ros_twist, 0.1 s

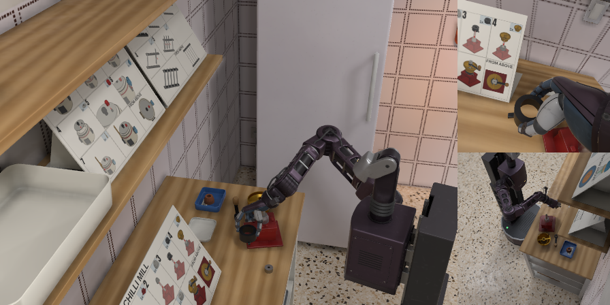R 461 13 134, -3 47 -88, 100 6 0, 52, tips 12 6 105, 20 70 106, 5 71 105, -8 33 49, -18 33 44. Base. Camera -122 1212 1281, 40 -74 -53, -89 -46 -3

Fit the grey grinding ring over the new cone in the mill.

twist: {linear: {x: 0.005, y: -0.119, z: 0.182}, angular: {x: 0.00, y: 0.00, z: 0.00}}
gripper: {position: 0.037}
thumb: {thumb_x: 0.000, thumb_y: 0.000, thumb_z: 0.000}
index: {index_x: 0.000, index_y: 0.000, index_z: 0.000}
middle: {middle_x: 0.000, middle_y: 0.000, middle_z: 0.000}
ring: {ring_x: 0.000, ring_y: 0.000, ring_z: 0.000}
little: {little_x: 0.000, little_y: 0.000, little_z: 0.000}
cmd_vel: {linear: {x: 0.000, y: 0.000}, angular: {z: 0.00}}
